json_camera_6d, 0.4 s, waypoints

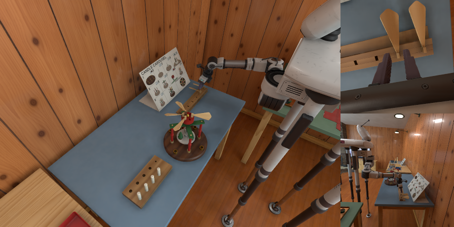R 224 -198 1450, -21 56 80, 58 -59 57, 24. Base. Camera 990, 0 -70 -72
{"arm": {"position": [0.224, -0.198, 1.450], "rotation": [-0.790, -0.579, 0.203, 0.576, -0.589, 0.567], "gripper": 0.024}, "base": [0.000, 0.000, 0.000]}

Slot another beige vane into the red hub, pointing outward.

{"arm": {"position": [0.223, -0.177, 1.470], "rotation": [-0.790, -0.579, 0.203, 0.576, -0.588, 0.567], "gripper": 0.024}, "base": [0.000, 0.000, 0.000]}
